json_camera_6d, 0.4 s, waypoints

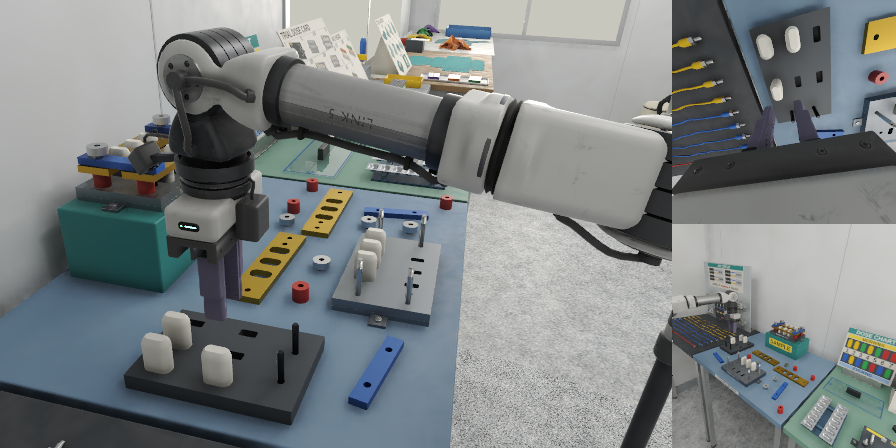R -113 74 549, -4 90 44, 24 -42 87, 28. Base. Camera 429, 4 -90 -44
{"arm": {"position": [-0.113, 0.074, 0.549], "rotation": [-0.970, -0.140, 0.198, 0.239, -0.422, 0.874], "gripper": 0.028}, "base": [0.000, 0.000, 0.000]}

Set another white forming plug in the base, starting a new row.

{"arm": {"position": [-0.123, 0.105, 0.554], "rotation": [-0.968, -0.144, 0.205, 0.247, -0.413, 0.876], "gripper": 0.028}, "base": [0.000, 0.000, 0.000]}
